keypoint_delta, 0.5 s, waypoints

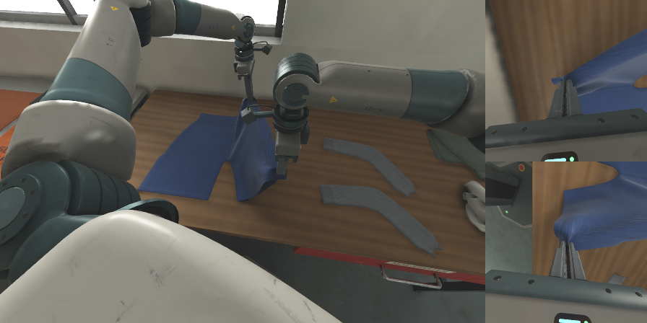R 109 426 282, 8 100 -1, 15 0 99, 5. L 34 476 688, 15 99 -2, -16 0 -99, 3. Base. Head 32 54. Camera 1434, 0 81 59, 100 0 0

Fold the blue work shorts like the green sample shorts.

R445456510504500504503500494 L436481509510498494511498503 B500500500
